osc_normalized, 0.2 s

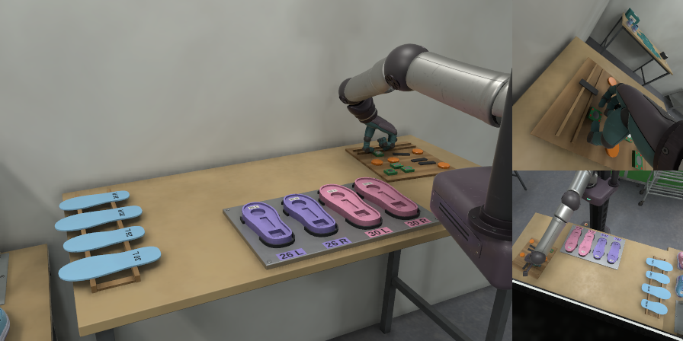R 740 82 17, 0 0 -100, 23 -97 0, 18, tips 17 24 106, 17 70 107, 6 43 74, -10 40 66, -21 39 60. Base. Camera -622 520 555, 92 -4 -40, -5 -100 -1

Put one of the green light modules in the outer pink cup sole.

[-0.002, -0.001, -0.022, 0.000, 0.000, 0.000, 0.63, 0.000, 0.000, 0.000, 0.000, 0.000, 0.000, 0.000, 0.000, 0.000, 0.000, 0.000, 0.000, 0.000, 0.000, 0.000, 0.000, 0.000, 0.000]
